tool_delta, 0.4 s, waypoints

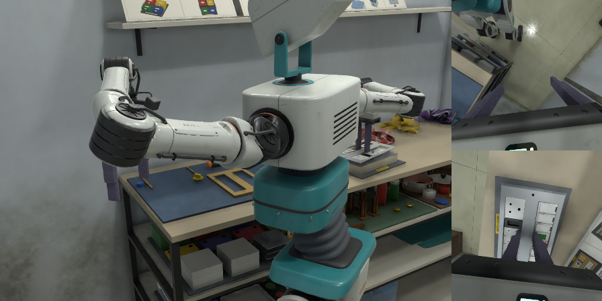R 540 564 1708, 6 100 4, -59 0 81, 31. L -237 378 945, 0 100 0, -30 0 -95, 128. Base. Camera 634, -1 31 95, 100 4 0

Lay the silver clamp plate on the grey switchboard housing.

R500500500500500500515 L500500500 B500500500
